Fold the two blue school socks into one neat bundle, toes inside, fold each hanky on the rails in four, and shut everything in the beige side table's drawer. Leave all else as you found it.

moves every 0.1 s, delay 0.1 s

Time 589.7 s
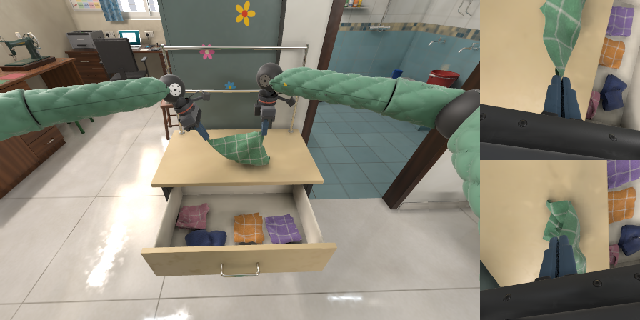C540 R525602415500600500502500400001e631548343 L469603410543590504504503400002e346547328 E500539

R509466485 L507465492
R509469484 L507467490498500500500
R509468485 L508466489498500500500
R510467485 L509466488
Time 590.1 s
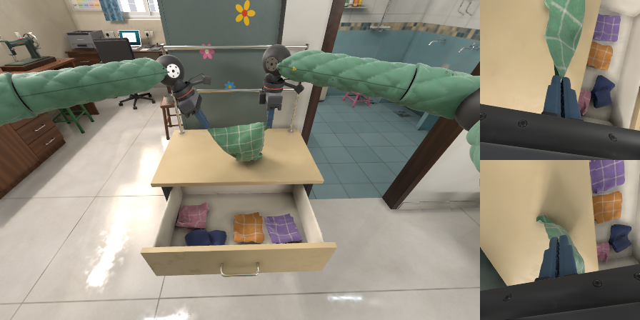C540 R529589409500600500502500400001e635542340 L472589407543590502503501400002e347542328 E500539

R511467484 L509467487499501500500e506488504
R510470485 L509469487499501500500e508487505
R509474486 L508473488499501500500
R508480490 L506479491
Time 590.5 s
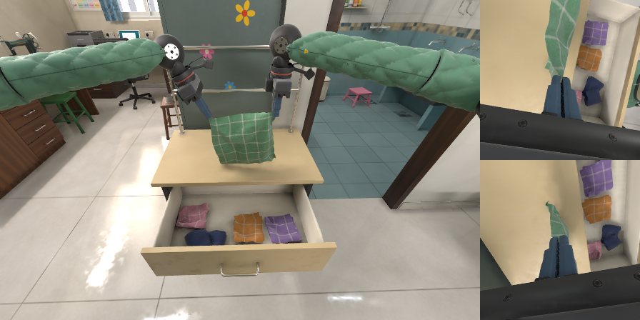C540 R532577403500600500502500400001e639536336 L475577402543590501502500400002e348536329 E500539

R505485493 L504485494499500500500
R502493496 L503492496
R501497498 L501496498
hold
